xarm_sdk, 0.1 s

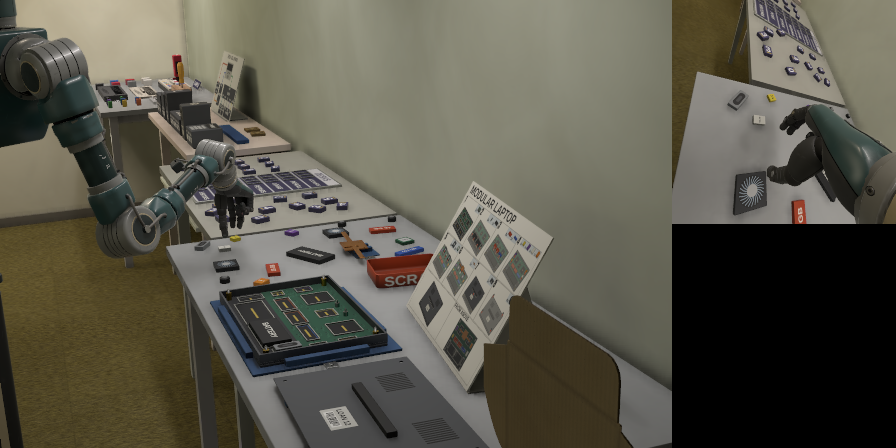R 519 -101 79, -1 0 -100, 88 48 0, 62, tips 15 8 124, 23 85 125, 6 85 125, -10 40 66, -22 39 59. Base. Camera -902 -1751 704, 71 65 -28, 67 -74 -4
arm.set_servo_cartesian([518.9, -101.4, 79.4, -179.8, -0.4, 118.4])
arm.set_gripper_position(545)
arm.move_thumb(15.3, 8.2, 124.0)
arm.move_index(23.4, 84.7, 125.4)
arm.move_middle(6.3, 84.9, 125.3)
arm.move_ring(-9.8, 40.4, 66.1)
arm.move_little(-21.5, 38.7, 59.4)
base.move(0.0, 0.0, 0.0)

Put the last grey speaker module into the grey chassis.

arm.set_servo_cartesian([521.9, -44.9, 79.1, -180.0, -0.6, 118.4])
arm.set_gripper_position(546)
arm.move_thumb(14.9, 8.7, 124.1)
arm.move_index(23.4, 84.5, 125.3)
arm.move_middle(6.2, 84.6, 125.3)
arm.move_ring(-9.8, 40.5, 65.8)
arm.move_little(-21.3, 38.7, 59.4)
base.move(0.0, -0.1, 0.0)
